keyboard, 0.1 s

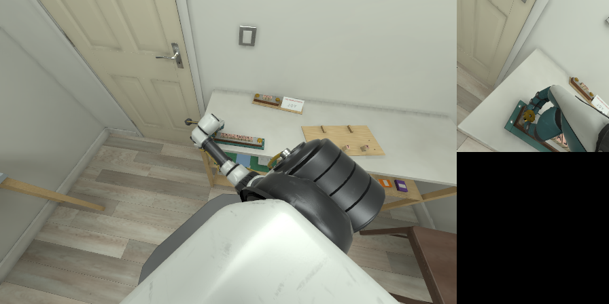R -76 667 529, 0 100 0, 14 0 99, 21, tips 15 29 124, 24 65 125, 7 64 125, -10 42 56, -22 42 51. Base. Head -43 58. Camera 708, 0 85 52, 100 0 0

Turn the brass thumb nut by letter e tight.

> e12 x15 ring 0 1 -1
